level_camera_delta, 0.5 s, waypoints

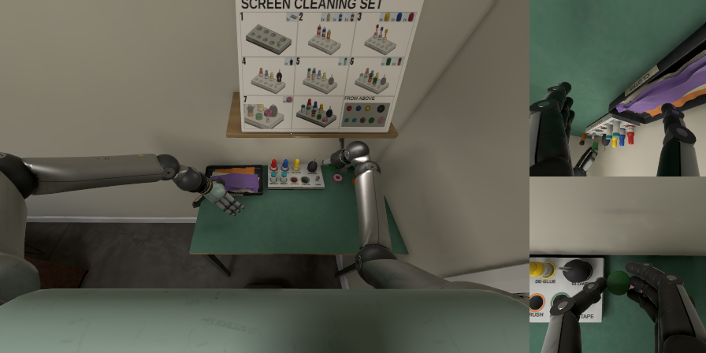R 320 676 559, 1 86 51, 100 -5 7, 31, tips 0 -24 145, 23 20 146, 0 25 146, -23 20 146. L -149 690 389, 39 89 23, -52 1 85, 126, tips 0 75 145, 23 -74 147, 0 -74 147, -23 -74 147. Base. Head 0 54. Camera 784, 0 81 58, 100 0 0

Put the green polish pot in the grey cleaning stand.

R438491458500503500485t500502499i500500500m500498500r500500500 L500500500t500500500i500500500m500501500r500500500 B500500500
